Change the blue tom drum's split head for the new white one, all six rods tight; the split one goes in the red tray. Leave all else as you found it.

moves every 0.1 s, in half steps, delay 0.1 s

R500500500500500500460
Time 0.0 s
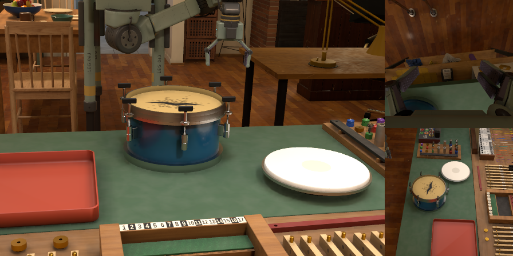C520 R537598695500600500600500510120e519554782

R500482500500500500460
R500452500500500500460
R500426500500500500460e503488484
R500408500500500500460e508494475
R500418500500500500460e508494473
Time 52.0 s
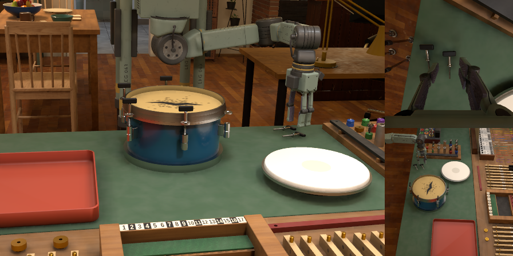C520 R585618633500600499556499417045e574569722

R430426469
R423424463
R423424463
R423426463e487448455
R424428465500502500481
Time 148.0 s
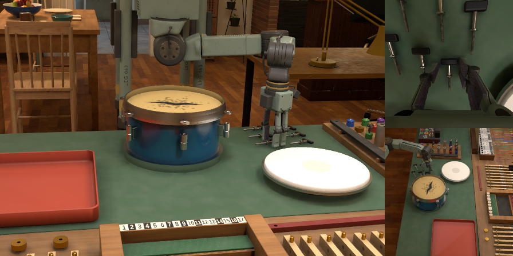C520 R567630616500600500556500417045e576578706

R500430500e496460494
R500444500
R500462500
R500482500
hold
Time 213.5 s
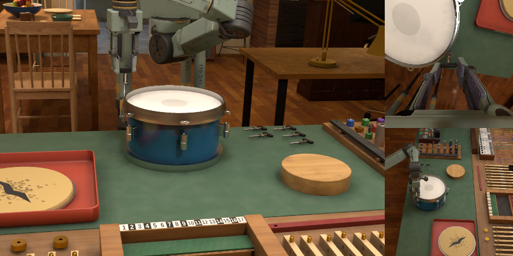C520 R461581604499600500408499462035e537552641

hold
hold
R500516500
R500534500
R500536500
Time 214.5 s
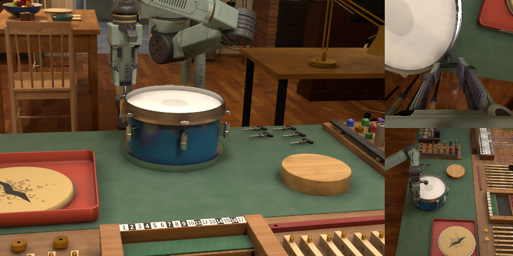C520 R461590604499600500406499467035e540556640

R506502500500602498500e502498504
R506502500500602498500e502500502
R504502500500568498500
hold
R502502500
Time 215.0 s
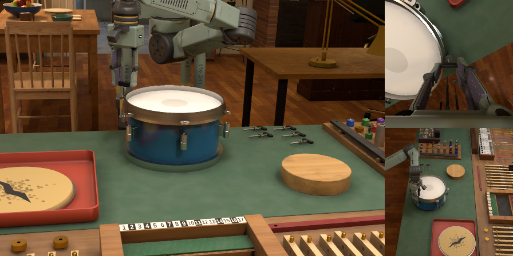C520 R462590604499600499407500538035e540557641

R502502500502500500500
hold
hold
R502502500500500498513
hold
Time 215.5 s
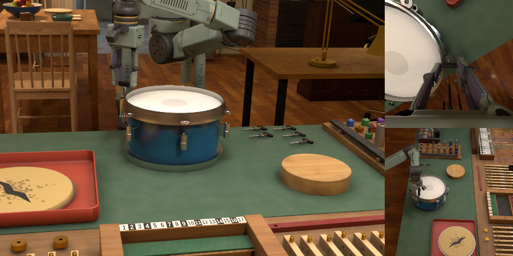C520 R462590604499600500408499539035e540557641

hold
hold
hold
hold
hold
hold
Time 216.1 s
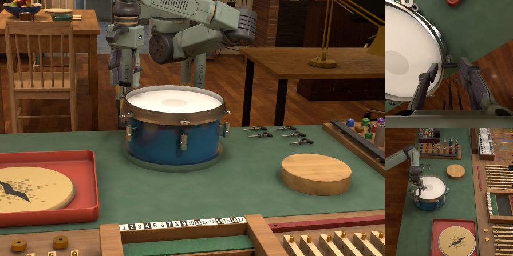C520 R462590604500600500408500539048e540557641

hold
R487508479
R473514462e470498478
R458512475
R450502501
R449498519
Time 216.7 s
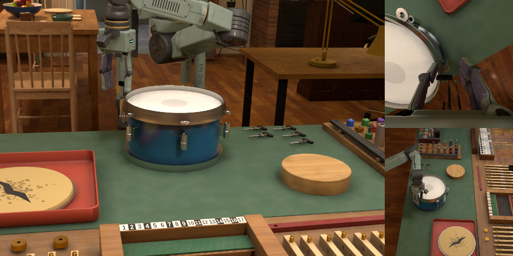C520 R454592600500600500408500538048e533556636

R455500523
R476502526e490490499
R498500528
R517498543
R526498552
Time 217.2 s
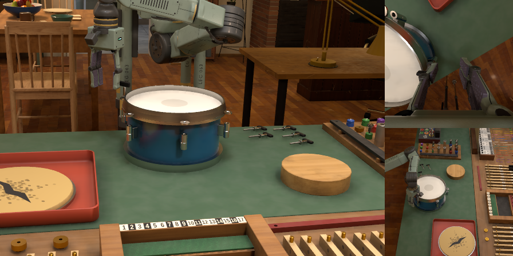C520 R449592607500600499408500539048e532555636

R532498536
R532500504
R537502484e525506516
R541502477e525506516
R530502472e513504507
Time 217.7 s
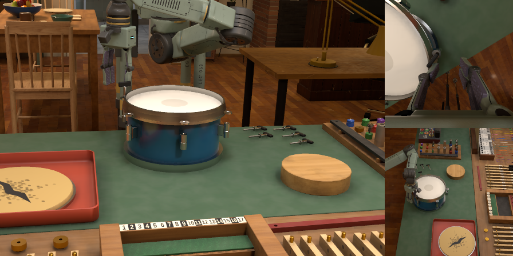C520 R458592610500600500408500539048e540556640

R506500468
R485500455
R472500446
R470500466
R468500496
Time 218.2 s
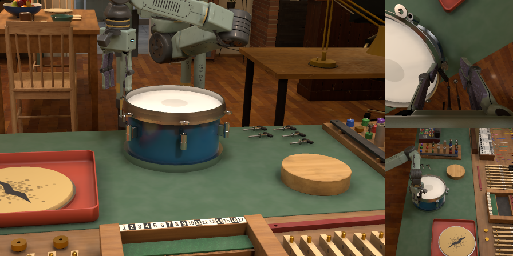C520 R455592599500600501408500538049e534557636

R463500516e480488493
R457500523
R472500528
R494500530
R517500543
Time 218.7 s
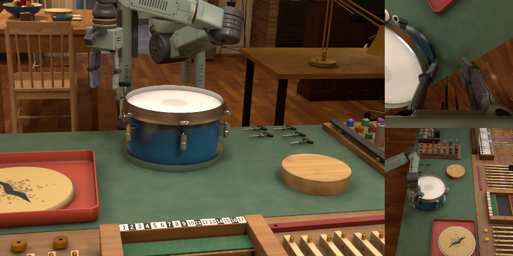C520 R448592605500600500408500539048e530555635

R528500552e538498524
R532500534e536498524
R532498506
R537502486
R543502477
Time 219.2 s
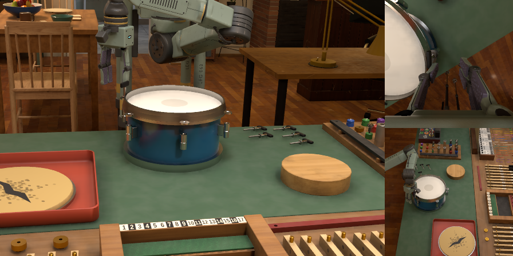C520 R456592611500600500408500539047e538556639

R528502472
R506500468
R483500455e475494484
R474500446
R470500466
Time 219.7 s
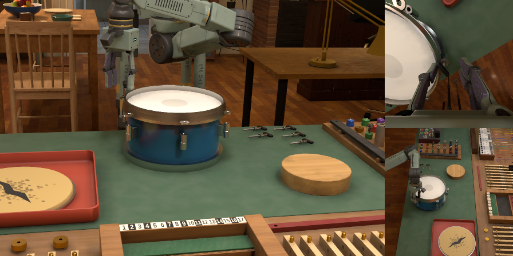C520 R457592601500600500408500538048e535557637

R468500496
R461498517
R460498525
R474500528
R494500530e507492508
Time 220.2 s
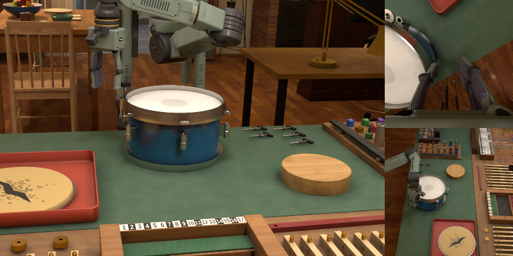C520 R448592603500600500408500539048e530556634

R515500543e525494518
R528500552e536498524
R532500536e536504522
R532500506
R537502486
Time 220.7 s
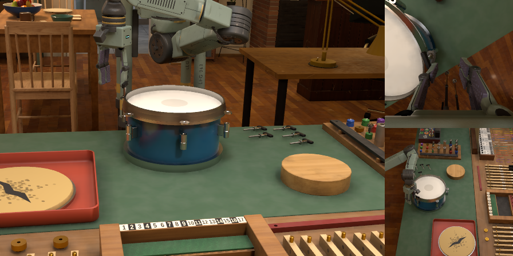C520 R454592612500600499408500539048e537556639

R541500477
R528500472
R508500473
R497502482
hold
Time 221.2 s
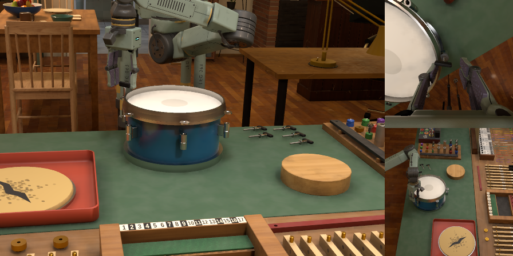C520 R459592606500600500408500538048e539558639

hold
hold
R486500473e483492491
R475500452
R467500462
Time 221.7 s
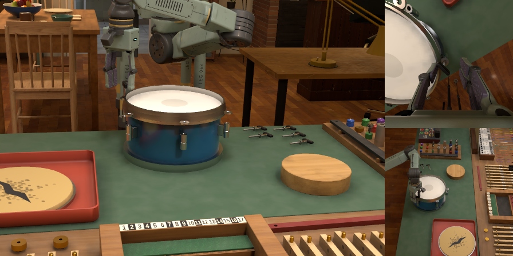C520 R457592601500600500408500538048e535557637

R468500494
R463498516
R460498525
R472500528e490488499
R494500530
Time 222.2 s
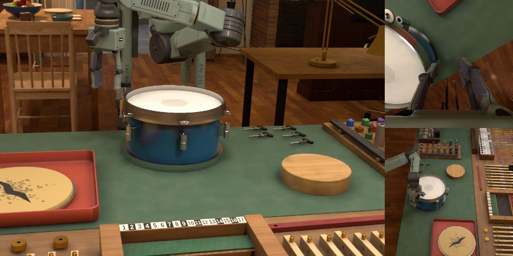C520 R448592603500600500408500539048e530556634

R517500545
R528500552
R532500534
R532500504
R537500486e525504516
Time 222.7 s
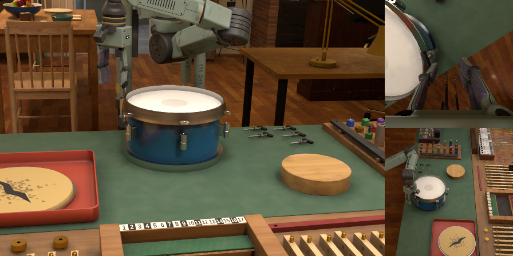C520 R454592612500600500408500539048e537557638

R543500477
R528500472
R508500471
R501494478
R507484484
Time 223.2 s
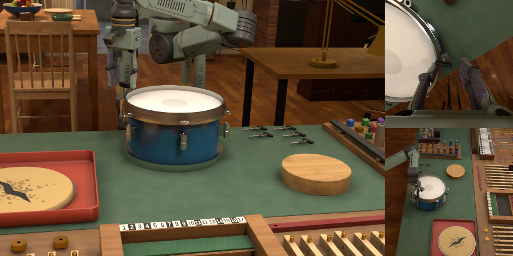C520 R460592606500600500408500538048e539558639

R509468491500498500500
R510458499500494500497e499474510
R522466505500478500500e514472523
R545480509500460500500
R571492513500438500500
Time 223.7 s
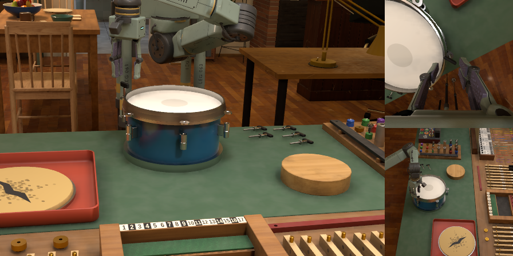C520 R465584606499600500403499523045e542553644

R591498516500420500500e563486572
R603500517500408500500e566480588
R603500517500406500500e558478592
R603500517502406500500e550478593
R603500519502406500500e544480593
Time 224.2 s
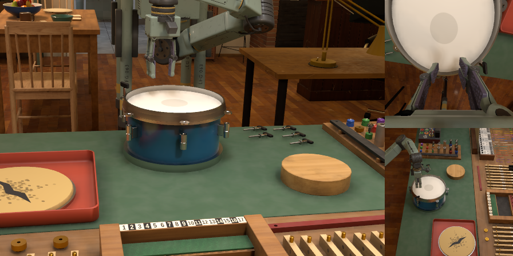C520 R491584610499600500415499447045e558549666

R603500517500408498500e536484590
R603500517500408498500e528484588
R603500517502406500500e520480589
R603500519502406500500e514478585
R603500519500406500500e517502569
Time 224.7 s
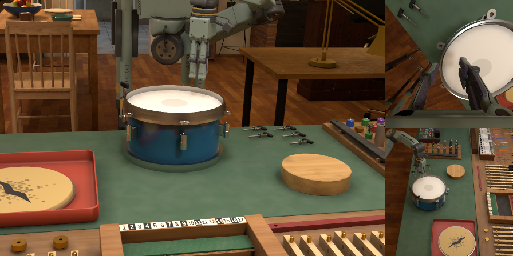C520 R518584614499600500484500401045e565544689

R603502519500408500500e518516559
R603512519500416500500e514512559
R600526523502426498500e508504564
R588546530502450498500e510514559
R582564535500470498500e516532559
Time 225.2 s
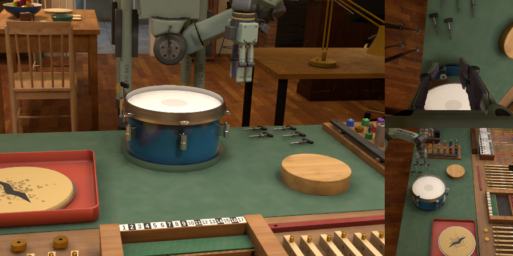C520 R545589621500600500552500414045e569548706

R570574535e518542555
R565580536e515548551
R558584534500500500500e513550547
R552584531e511548541
R540588523e510546531
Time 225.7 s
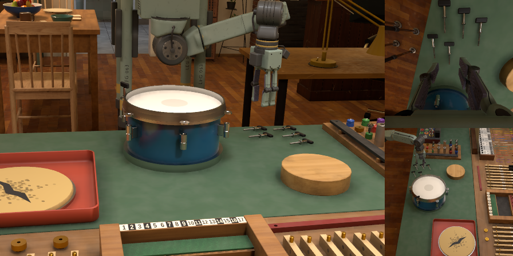C520 R562611630499600500556500417045e573560719

R525584514e509544517
R512566505e507532510
R504544502
R500522500
hold
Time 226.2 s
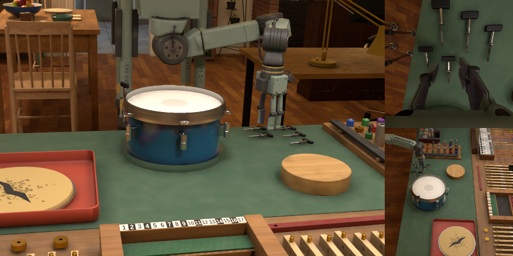C520 R565626631499600500556500417045e574568722

hold
hold
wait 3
R500516500500498500500
R500530500
R500536500500498500500
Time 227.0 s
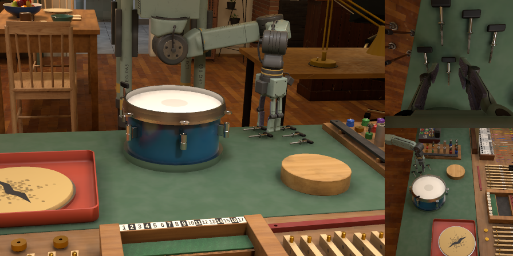C520 R565629632500600500557500418045e575570722

R500528500
R500516500
R500506500
hold
R500500500500500500487
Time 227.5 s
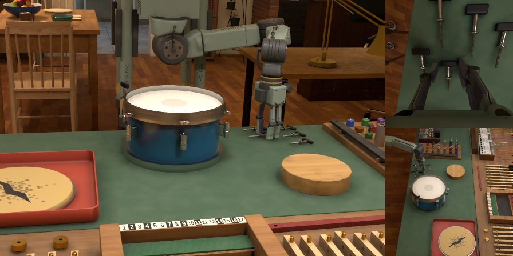C520 R565633631500600500557500418045e575572722

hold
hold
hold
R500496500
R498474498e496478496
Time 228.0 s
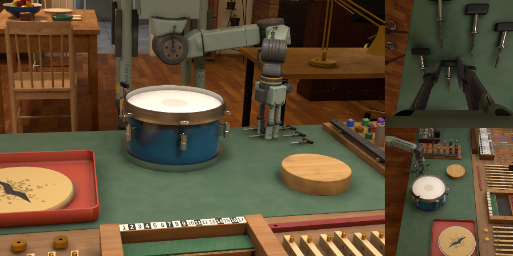C520 R565633631500600500557500418035e575572722

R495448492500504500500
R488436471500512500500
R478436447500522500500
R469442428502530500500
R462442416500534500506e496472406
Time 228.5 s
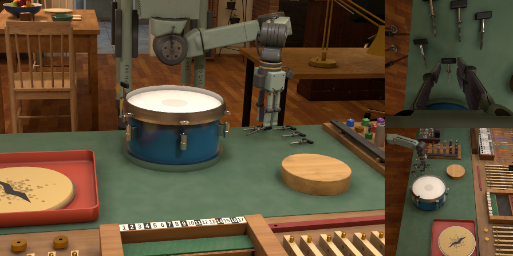C520 R561618622500600500545500411036e575565710

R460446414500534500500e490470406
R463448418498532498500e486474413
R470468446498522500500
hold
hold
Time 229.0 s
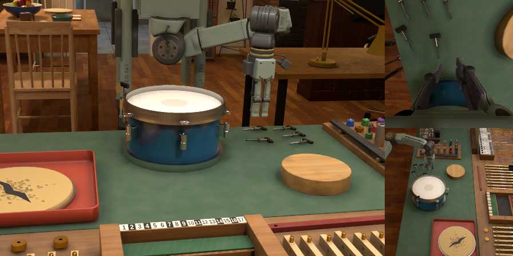C520 R553607606500600500524500403032e572560693

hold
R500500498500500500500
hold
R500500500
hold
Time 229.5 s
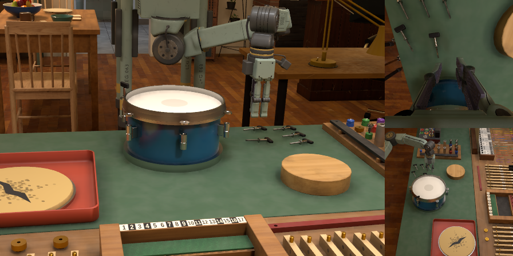C520 R553607606500600500524500403032e572560693

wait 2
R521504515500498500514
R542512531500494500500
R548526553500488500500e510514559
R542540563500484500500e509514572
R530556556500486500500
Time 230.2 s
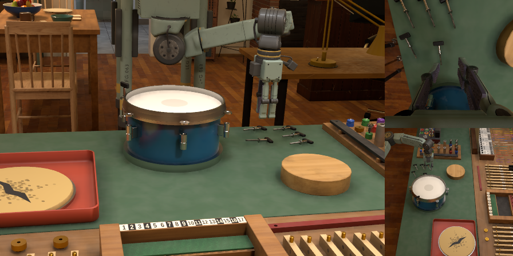C520 R560611613500600500530500405046e574563704

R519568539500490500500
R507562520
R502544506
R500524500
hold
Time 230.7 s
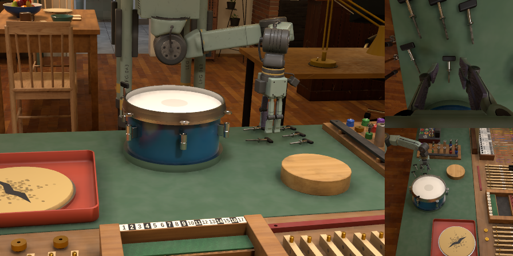C520 R564625620500600500535500406046e576570710

hold
hold
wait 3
R498516500e500500500
R498532500500498500500
R500536500
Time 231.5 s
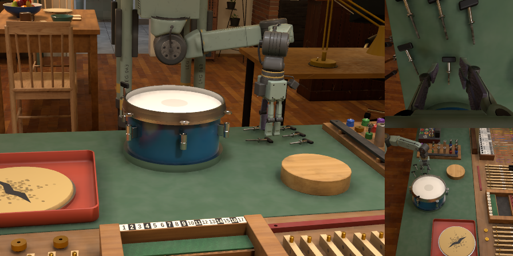C520 R564628620500600500535500406046e576571710

R500528500
R500516500
hold
R500500500
R500500500500500500486
hold
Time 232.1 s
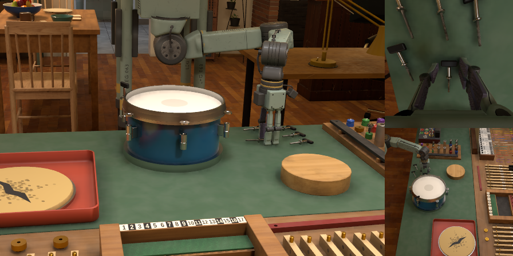C520 R564633620500600500536500407046e576573710

hold
hold
hold
hold
R500496500
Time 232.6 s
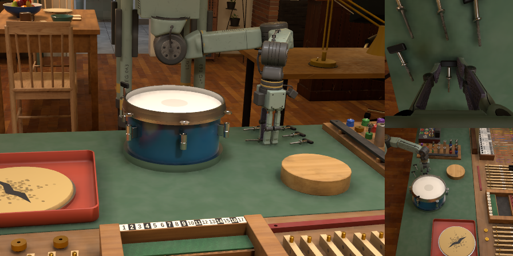C520 R564633620500600500536500407035e576573710

R498478498
R496456494500502500500
R489438483500506498500e495466478
R480432469500508500500e492458462
R471430454500512500500
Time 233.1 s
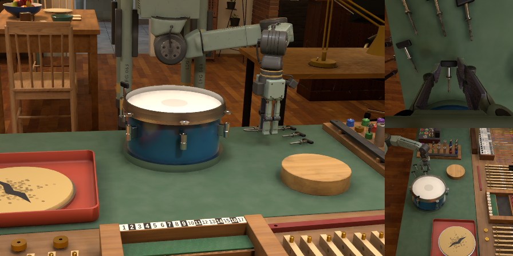C520 R562621617500600500533500406035e575567706

R462434444500514500500
R460442443500516500500
R461450448500514500500
R462466464500508500500e487478457
R458480477500504500500e488480469
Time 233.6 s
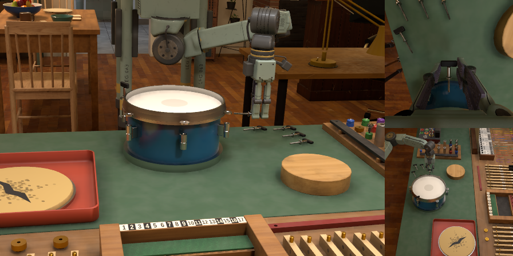C520 R551607604500600500522500402035e572560691

R463490486
R469492492
R482480495
R494468498
R496460500
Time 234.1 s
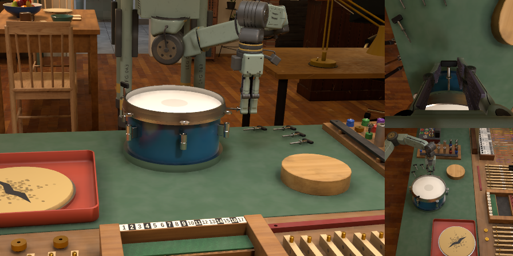C520 R545602602500600500521500402035e570557687

R492456499e490476497
R486454497e487472493
R480456495e487474489
R474460494
R468464494
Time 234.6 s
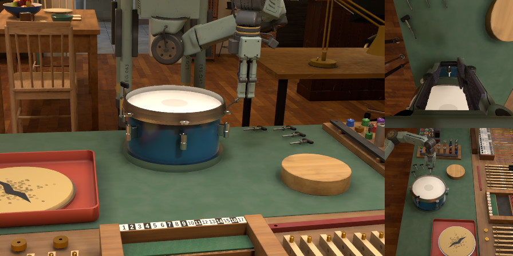C520 R541591601500600500521500402036e567551684

R465472492
R463478492
R465484492
R467490492e489486487
R476494494
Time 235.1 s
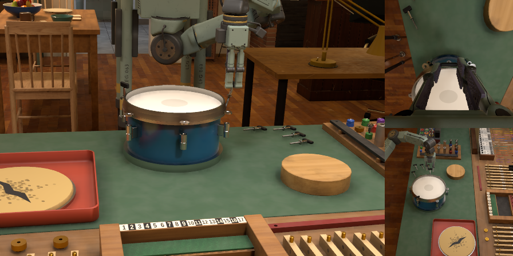C520 R532585599500600500521500402035e564548680

R482498497
R490500499
hold
hold
R506474502
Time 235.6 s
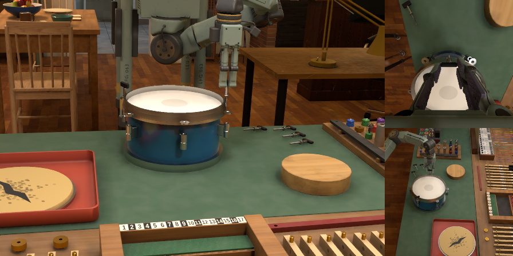C520 R529585598500600500521500402035e563547679

R510450501
R504440500500502500500e484474497
R492448497500506500500e481474491
R469466486500518500500e480484475
R444486474500530500500e477494455
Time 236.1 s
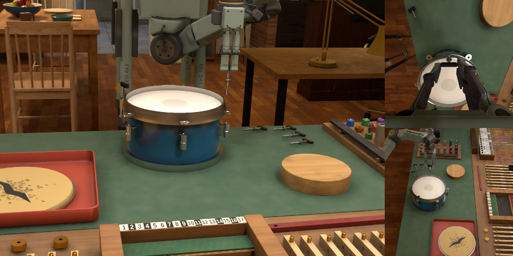C520 R528573597500600500515500401035e560542676

R417498463500544500500e470500438
R403502456500552500500e461504426
R395502453498556500500e455506421
R393502453498558500500e449508421
R395500453498558500500e443508424
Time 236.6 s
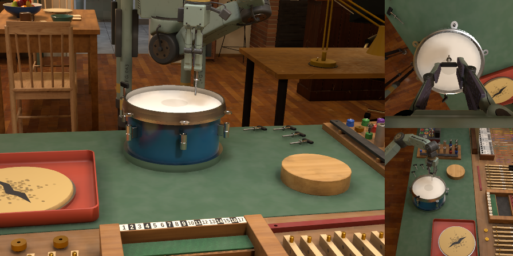C520 R503572586500600500469500405035e549543657

R395502455500558500500e435508424
R399502457500554500500e431506432
R409502460498548500500e434506442
R432500468498538502500e449506459
R455500479498526502500
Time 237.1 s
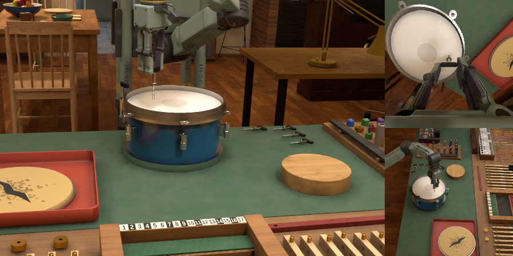C520 R478573576500600501430501428035e532545641

R477500489498512500500
hold
hold
hold
hold
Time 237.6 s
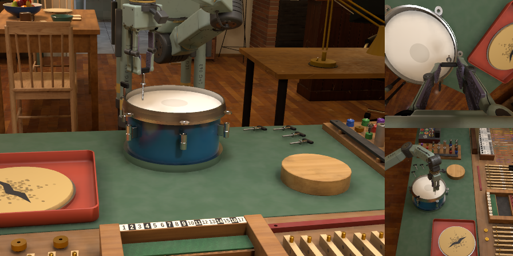C520 R476573575500600500427500432035e529545639

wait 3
R481500485
R464502472
R460508469
R468514474
R483526485
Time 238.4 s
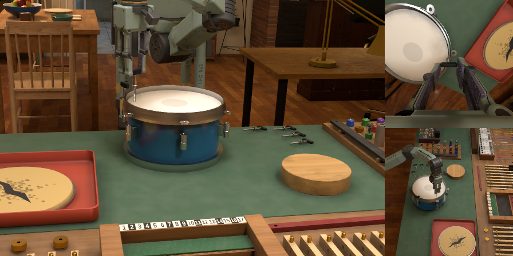C520 R469574569500600500427501432035e521546634

R494536494e508512497
R500534500
R502524500
R502512500
hold
